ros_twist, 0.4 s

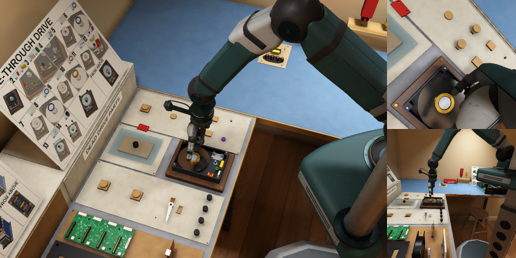R 382 372 73, -50 34 -80, 65 -46 -60, 51, tips 15 1 124, 15 92 126, 6 43 74. Base. Camera -339 606 1145, 59 -19 -79, -31 -95 0

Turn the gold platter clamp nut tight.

twist: {linear: {x: 0.000, y: -0.010, z: 0.000}, angular: {x: 0.01, y: 0.00, z: 2.12}}
gripper: {position: 0.051}
thumb: {thumb_x: 0.000, thumb_y: 0.000, thumb_z: 0.000}
index: {index_x: 0.000, index_y: 0.000, index_z: 0.000}
middle: {middle_x: 0.000, middle_y: 0.000, middle_z: 0.000}
cmd_vel: {linear: {x: 0.000, y: 0.000}, angular: {z: 0.000}}
